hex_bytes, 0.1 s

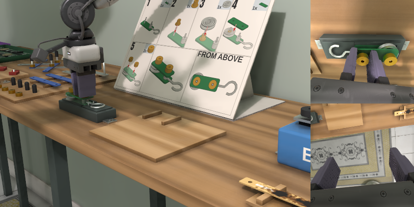R -85 -15 576, 28 92 29, 69 3 -73, 94. L -170 236 948, 1 100 0, -52 0 85, 22. Camera 291, -1 28 96, 100 4 0

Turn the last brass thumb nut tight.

8008008008008008000008018008008027F654EA1B
